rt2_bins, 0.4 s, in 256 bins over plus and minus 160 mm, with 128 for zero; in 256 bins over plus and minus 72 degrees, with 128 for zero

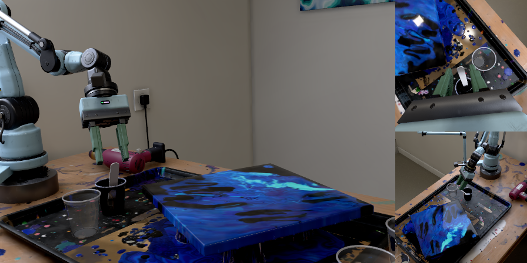R 261 -229 140, 15 -46 -88, -95 -31 0, 40. Camera 394 -1070 346, 5 98 -19, 100 -6 -5

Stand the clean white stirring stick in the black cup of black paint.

0 127 132 136 128 128 128 97
